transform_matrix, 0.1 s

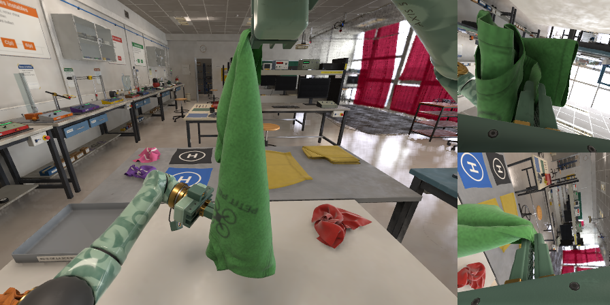R 517 -67 618, 95 1 -30, 30 0 95, 4. L 553 -27 240, -43 -88 -20, 90 -44 0, 3. Base. Head -3 22. Camera 178 -5 563, 93 -5 -38, -5 -100 0
right matrix: -0.004 0.303 0.953 0.517 1.000 -0.002 0.005 -0.067 0.003 0.953 -0.303 0.618; gripper: 0.004
left matrix: 0.084 0.900 -0.427 0.553 0.181 -0.435 -0.882 -0.027 -0.980 -0.004 -0.200 0.240; gripper: 0.003
base: 0.000 0.000 0.000
head: -0.053 0.384

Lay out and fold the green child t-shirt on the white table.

right matrix: -0.004 0.302 0.953 0.517 1.000 -0.002 0.005 -0.067 0.004 0.953 -0.302 0.619; gripper: 0.006
left matrix: 0.090 0.904 -0.417 0.558 0.190 -0.427 -0.884 -0.015 -0.978 0.000 -0.210 0.243
head: -0.054 0.387
